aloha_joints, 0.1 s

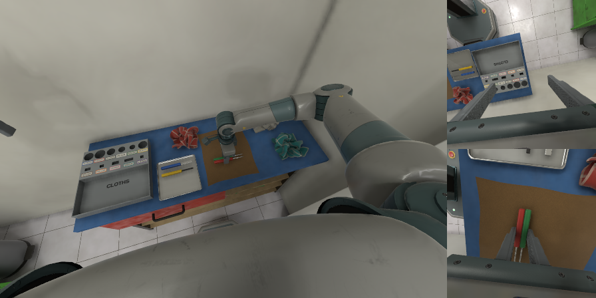R joints 68 30 -100 111 -116 78 -6, 485 -101 796, 0 0 -100, 100 3 0, 27. L joints 135 77 -122 104 102 -100 25, 484 543 1169, 0 0 -100, 0 100 0, 128. Torso joints 777. Base. Head -12 58. Camera 122 -12 1487, 51 -11 -85, -21 -98 0
[2.363, 1.352, -2.132, 1.815, 1.777, -1.741, 0.434, 1.00, 1.182, 0.523, -1.744, 1.932, -2.024, 1.358, -0.111, 0.21, 0.777, 0.000, 0.000, 0.000, -0.210, 1.014]

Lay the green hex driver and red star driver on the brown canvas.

[2.363, 1.352, -2.132, 1.814, 1.777, -1.741, 0.433, 1.00, 1.175, 0.519, -1.747, 1.921, -2.032, 1.352, -0.114, 0.17, 0.777, 0.000, 0.000, 0.000, -0.210, 1.014]
